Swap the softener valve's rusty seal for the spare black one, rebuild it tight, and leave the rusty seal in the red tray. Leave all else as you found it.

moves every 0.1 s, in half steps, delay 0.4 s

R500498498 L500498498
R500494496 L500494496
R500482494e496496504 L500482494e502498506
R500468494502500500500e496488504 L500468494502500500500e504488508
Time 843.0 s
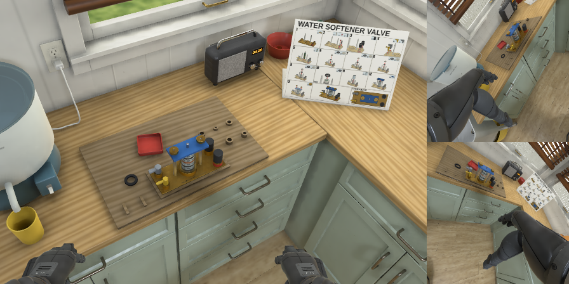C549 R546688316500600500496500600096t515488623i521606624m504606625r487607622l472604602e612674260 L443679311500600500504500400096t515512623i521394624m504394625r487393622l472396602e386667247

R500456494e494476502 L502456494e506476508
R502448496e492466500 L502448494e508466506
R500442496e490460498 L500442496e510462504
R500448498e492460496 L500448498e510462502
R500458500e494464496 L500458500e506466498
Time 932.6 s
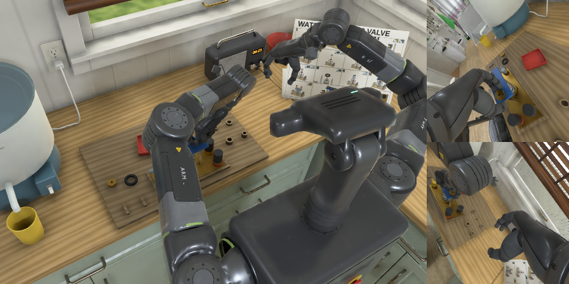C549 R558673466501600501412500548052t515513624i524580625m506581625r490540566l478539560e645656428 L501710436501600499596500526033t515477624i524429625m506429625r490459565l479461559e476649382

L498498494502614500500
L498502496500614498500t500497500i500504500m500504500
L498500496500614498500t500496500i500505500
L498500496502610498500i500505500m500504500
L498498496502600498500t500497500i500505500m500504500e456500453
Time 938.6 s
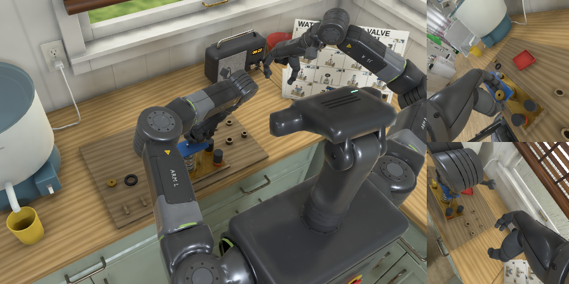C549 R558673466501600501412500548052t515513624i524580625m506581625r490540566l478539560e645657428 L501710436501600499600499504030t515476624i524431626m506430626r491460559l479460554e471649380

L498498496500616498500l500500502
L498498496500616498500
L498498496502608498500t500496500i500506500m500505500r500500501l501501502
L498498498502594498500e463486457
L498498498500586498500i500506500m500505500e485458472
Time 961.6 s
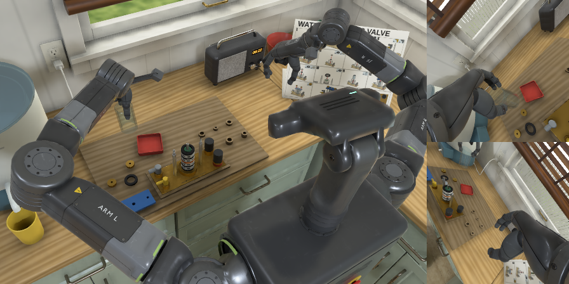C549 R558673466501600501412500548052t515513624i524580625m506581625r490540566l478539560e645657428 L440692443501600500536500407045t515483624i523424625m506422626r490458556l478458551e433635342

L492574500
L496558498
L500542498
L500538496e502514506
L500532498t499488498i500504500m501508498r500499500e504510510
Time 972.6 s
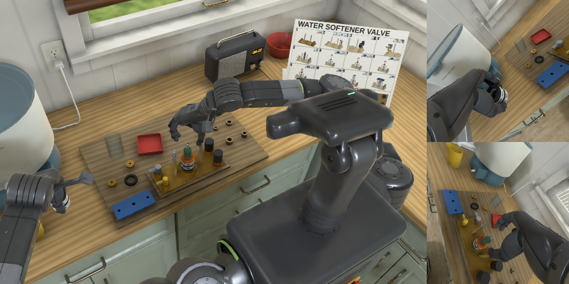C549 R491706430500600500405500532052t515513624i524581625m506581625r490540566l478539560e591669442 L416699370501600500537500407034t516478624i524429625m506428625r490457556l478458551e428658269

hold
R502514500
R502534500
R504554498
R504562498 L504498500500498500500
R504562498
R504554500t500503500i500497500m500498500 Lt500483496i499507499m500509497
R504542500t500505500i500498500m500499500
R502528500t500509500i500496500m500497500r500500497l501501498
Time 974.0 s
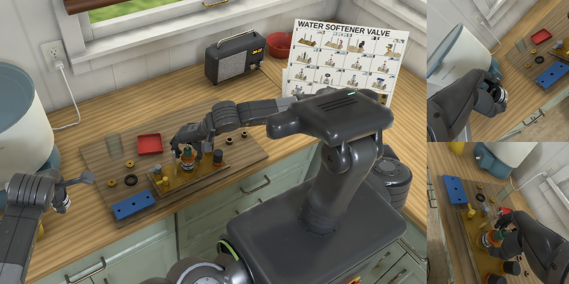C549 R492726430500600500405500532043t515520624i524577626m506578625r490540564l479539558e592679440 L417699370501600500538500407034t515478624i524429625m506428625r490457556l478458551e428658269

Rt500511500i500488500m500489500
Rt500511500i500488500m500489500
Rt500501500i500498499m500501500
Rt501507498i499497498m500501499r500500498l500500499
Rt501511497i499497498m500500498r500500497l500500497
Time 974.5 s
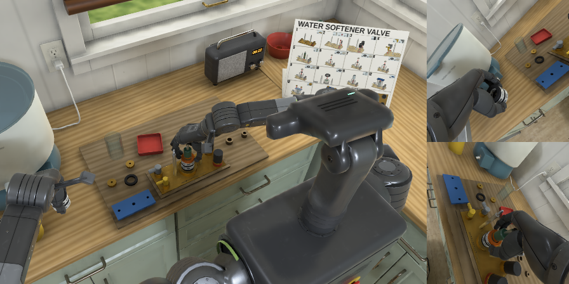C549 R492726430500600500405500532036t515521625i524572626m506572625r490540566l479539560e592679440 L417699370501600500538500407034t515478624i524429625m506428625r490457556l478458551e428658269

Rm500498499l501500497
Ri499493499m500496499r500500497
Rt501508499i499492499r500500497l501501497
hold
R502496500r500500497
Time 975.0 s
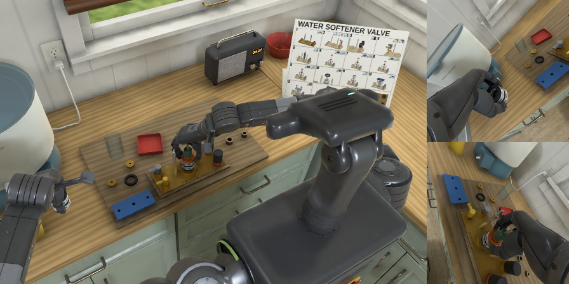C549 R492726430500600500405500532036t515522624i524573625m506573625r490540564l479539557e592679440 L417699370501600500538500407034t515478624i524429625m506428625r490457556l478458551e428658269

R502478500t502510498i499494499r500500497l500500498
R502458500
R502440500r500501497l500500498
R502434498
R502430498
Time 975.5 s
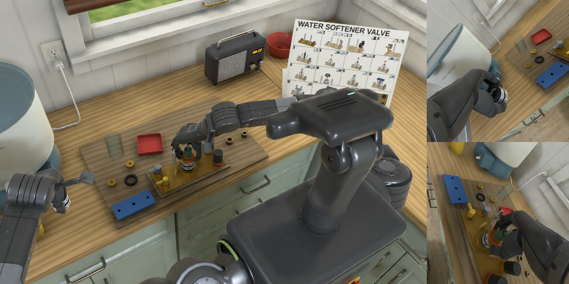C549 R491724430500600500405500532035t515521624i524572626m506572625r490540559l479540554e592679440 L417699370501600500538500407034t515478624i524429625m506428625r490457556l478458551e428658269

R500430500i499493499r499501499l500501499
R494434506
R483444517500504500500
R455466536500512500500r500502499l500501499
R430490552500518498500
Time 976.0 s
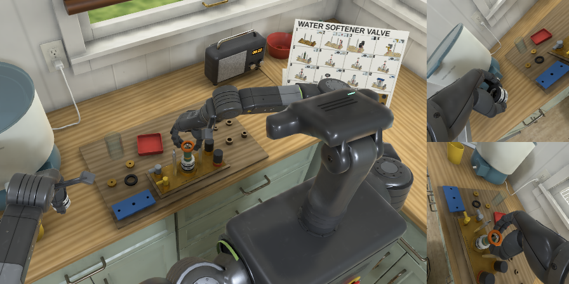C549 R491709430500600500405500532035t515522624i524572626m506572625r490541557l479540552e591670441 L417699370501600500538500407034t515478624i524429625m506428625r490457556l478458551e428658269

R416502563500522498500 L500498500
R412508567500522500500
R416522565502522502500
R424540561502522502500
R443566546502514502500
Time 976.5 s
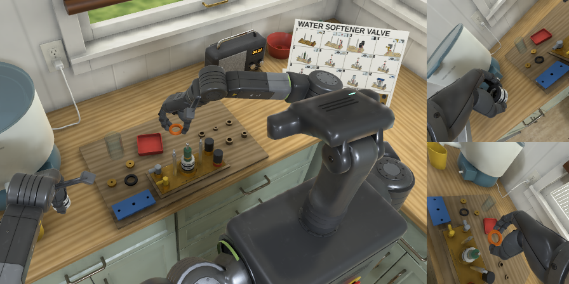C549 R475702442502600499410502544035t515522624i524572626m506572625r490543556l478542551e577665439 L416699370501600500538500407034t515478624i524429625m506428625r490457556l478458551e428658269

R465586529502506502500
R481596519
R490588510
R496572506
R498548504
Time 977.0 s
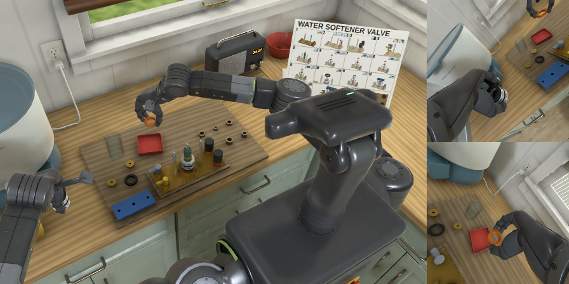C549 R460715453502600499416502554035t515522624i524572626m506572625r490543556l478542551e559669431 L416699370501600500538500407034t515478624i524429625m506428625r490457556l478458551e428658269

R500524500
hold
hold
Rt500509499
R504500500
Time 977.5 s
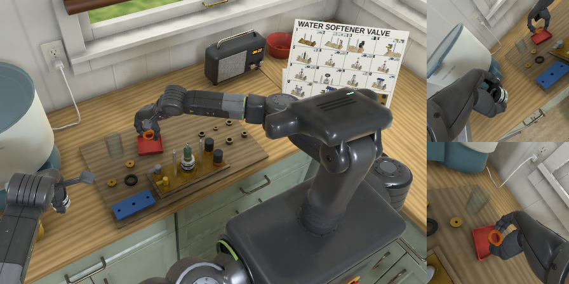C549 R458731455501600500416501555035t515522624i524572626m506572625r490543556l478542551e556676428 L416699370501600500538500407034t515478624i524429625m506428625r490457556l478458551e428658269

R504508498
R506518496
R506528496
R506530498498500502500
R504530500
R504528500500500500500
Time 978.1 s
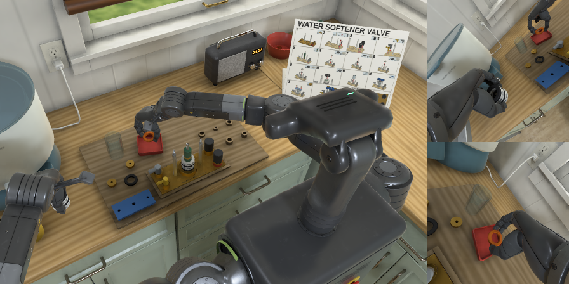C549 R458733455501600500416501555036t515521625i524572626m506572625r490543556l478542551e556678428 L416699370501600500538500407034t515478624i524429625m506428625r490457556l478458551e428658269

R502516498
hold
hold
hold
Rt501505499i500497499m500499500
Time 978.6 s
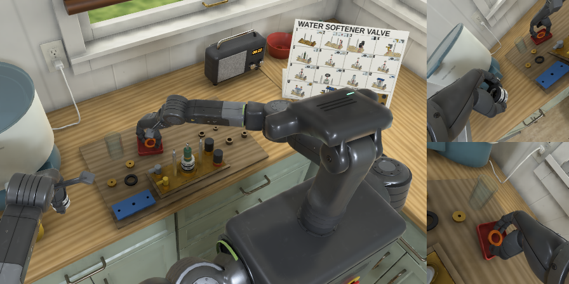C549 R458741455501600499416501555036t515521625i524572626m506572625r490543556l478542551e556681427 L416699370501600500538500407034t515478624i524429625m506428625r490457556l478458551e428658269

Rt499500500i500499500m500499500
R502498500t500499500i500501500m500501500
Rt500498500i500502500m500502500
Rt500498500i500503500m500503500
Rt500497500i500503500m500503500
Ri500504500r500499502l500499501
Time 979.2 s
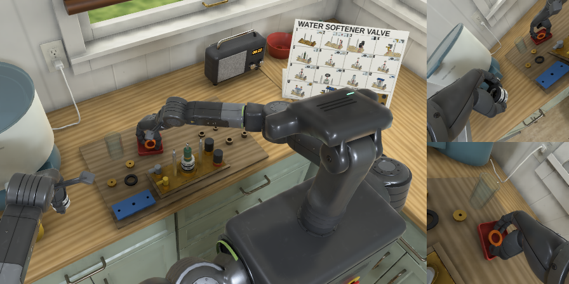C549 R458741455501600499416501555037t514520625i524572626m506572625r490543556l478542551e556681427 L416699370501600500538500407034t515478624i524429625m506428625r490457556l478458551e428657269

Rt501499500i500502500r500497503l501497503
Rr500497503
Rr500499503
R504484500t500496500i500504500m500505500r500500502l500500502
R504462500r500500505l500501504
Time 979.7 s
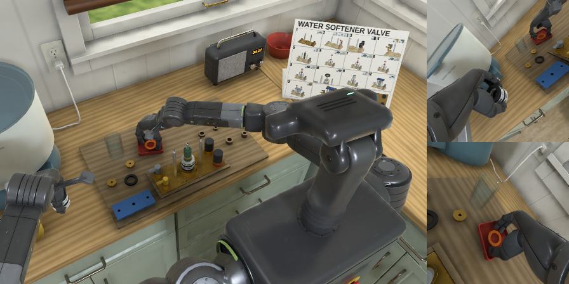C549 R458741455501600499416501555044t514517625i524577626m506575625r490542557l478541551e556681427 L416699370501600500538500407034t515478624i524429625m506428625r490457556l478458551e428657269

R502434500r500500504
R502412500r500500504l501500503e502462512
R500398490t500496500i500504500m500504500l500500502e500458510
R495398474498502500500t500490500i500509500m500510500r500500502l500500502
R486420446498504502500i500509499m500510500
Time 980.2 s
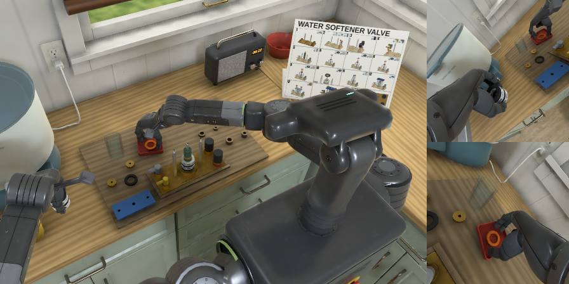C549 R458736455500600499416501555051t515514625i524580626m506580625r490540562l478539556e556678428 L416699370501600500538500407034t515478624i524429625m506428625r490457556l478458551e428658269

R475458417498506502500
R468488395498508502500
R468500389498510502500e459484475
R471514399498508502500e461488473
R477534419498506500500
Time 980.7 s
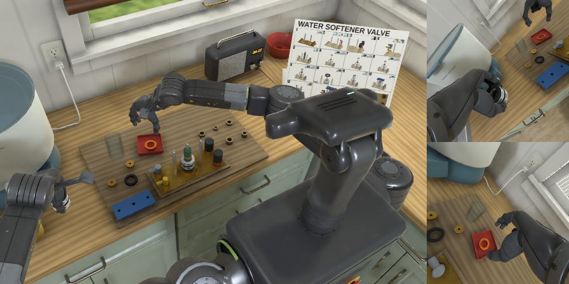C549 R456714447499600499417500556070t514505625i524589625m506590625r490540566l478539559e555669429 L416699370501600500538500407034t515478624i524429625m506428625r490457556l478458551e428657269

R488548444
R495546468
R500532486
hold
R502500498
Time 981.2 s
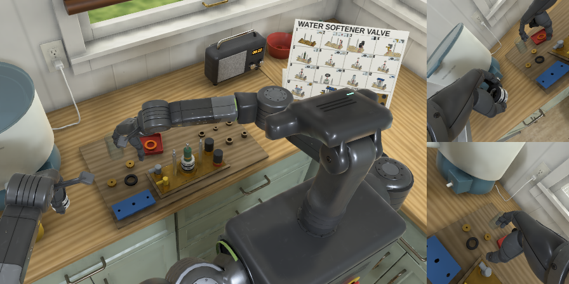C549 R448719422498600497421501562072t515503625i524590625m506591625r490540566l478539559e547669423 L416699370501600500538500407034t515478624i524429625m506428625r490457556l478458551e428657269

hold
hold
Rt500499500i499501501m500499500
Rt500496500i497505501m499488498
Rt500491500i494510500m499468483
Rt501487499i493512499m500456461
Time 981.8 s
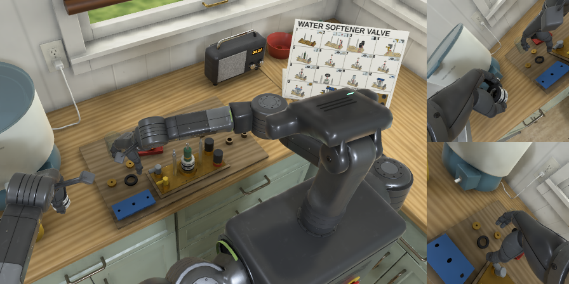C549 R447724420498600497421501562072t515503625i524590625m506591625r490540566l478539559e546671422 L416699370501600500538500407034t515478624i524429625m506428625r490457556l478458551e428657269

Rt501489498i494510498m501467455
Rm501485468
Rt500497499m501497486
Rm500499495
hold
hold
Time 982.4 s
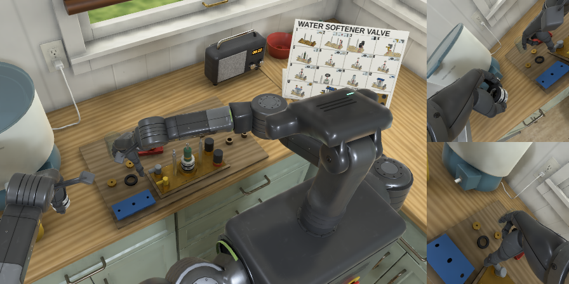C549 R447724420498600497421501562071t515489623i516606624m506544580r490540566l478539559e546671422 L416699370501600500538500407034t515478624i524429625m506428625r490457556l478458551e428657269

R502512500t500511502i500495502
R502528500502500502500t500516501i500489502
R504534498t500516498i500489501
R504532498t500511494i500489499
R502528500t500509489i500489492
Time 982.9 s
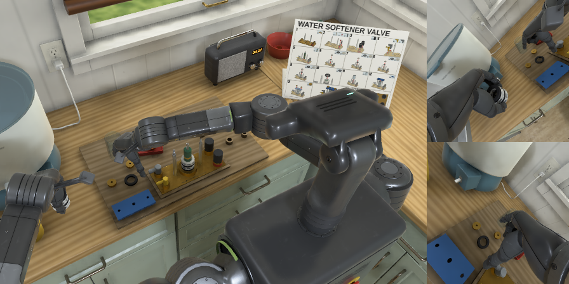C549 R447725420498600497421501562070t515489623i515605624m506543575r490540566l478539559e546672422 L416699370501600500538500407034t515478624i524429625m506428625r490457556l478458551e428657269

R502530498t500503494i500488486
R502528500t500504493i500495492
R504526500t500503495i500497493
R504528500t500506495i500499502m500500499
R504528500t500501497i500498497
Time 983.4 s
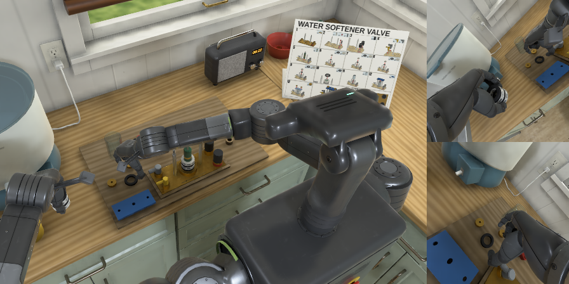C549 R447734420498600498421500562038t515510615i516584618m506543575r490540566l478539559e546676421 L416699370501600500538500407034t515478624i524429625m506428625r490457556l478458551e428657269

R502526500
R502522500
R502512498m500500501
hold
R504498500
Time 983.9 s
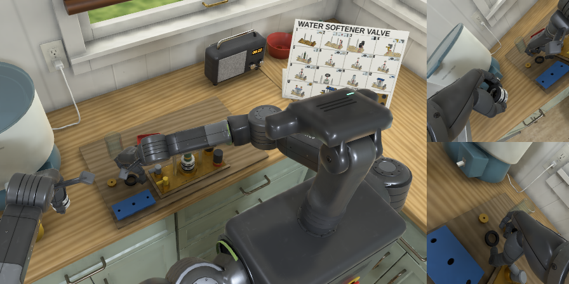C549 R447742420498600498421500562033t516514610i516580612m506543574r490540566l478539559e545680419 L416699370501600500538500407034t515478624i524429625m506428625r490457556l478458551e428657269

R504498500t500501499i500500499
Rt500503500i500497499m500500499r500500499
Rt500501499i500499498r500500501
Rt500501499
Rr500500501
Rm500500501
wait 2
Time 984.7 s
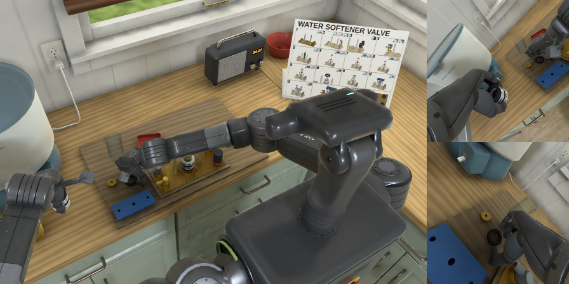C549 R447744420498600498421500562032t515515608i516579609m506543575r490540566l478539559e545681419 L416699370501600500538500407034t515478624i524429625m506428625r490457556l478458551e428657269

R502500498
R504504498498500500500
R504508498
R504510500
R502510498500500502500
R502510498
R504498500500500500500
R504496500
hold
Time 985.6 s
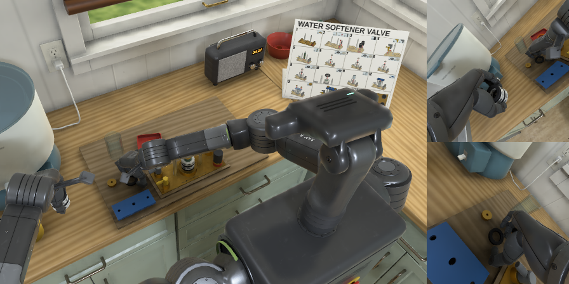C549 R447746419498600497421500562032t515515608i516579609m506543575r490540566l478539559e545682418 L416699370501600500538500407034t515478624i524429625m506428625r490457556l478458551e428657269

hold
hold
hold
R502500498t501502498i501498498
R502502498t500502500i500497500m500500499r500500499
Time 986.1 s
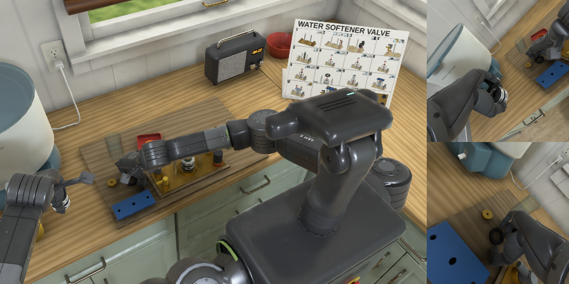C549 R447746419498600497421500562032t515515608i516579609m506543575r490540566l478539559e546682418 L416699370501600500538500407034t515478624i524429625m506428625r490457556l478458551e428657269

Rt500504499i500496499m500500497r500500497l501500497
Rt500505499i500495499
R502500500i501496498m500500497r500500497
Rt501504499i501496499m500500497r500500497l500500498
Rt501503499m500500497r500500497l500500498
Rm500500497r500500497l500500498
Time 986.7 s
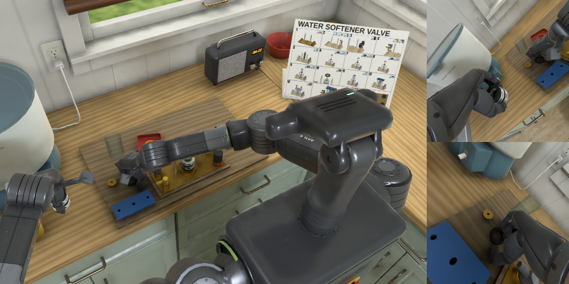C549 R447747419498600497421500562026t516518607i516575608m506543572r490540564l479540557e545682418 L416699370501600500538500407034t515478624i524429625m506428625r490457556l478458551e428657269

Rt500503499i500497499m500500497r500500497l500501498
Rm500500497r500501498l500501498
R504496500t500503500i500496500m500500497r500501498
R504484500t500503500m500501498l500501499
R504470500r500501499
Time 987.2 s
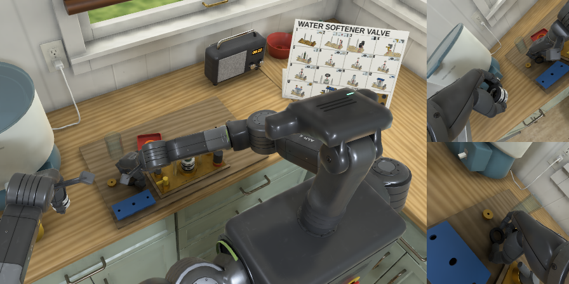C549 R447747419498600497421500562022t517521606i517573607m506544568r490540560l479540554e545683418 L416699370501600500538500407034t515478624i524429625m506428625r490457556l478458551e428657269

R506456500t501504500i501496499m500501499
R512446502r499501499
R518426503
R522408503
R526394505t500505499i500496499r500501500
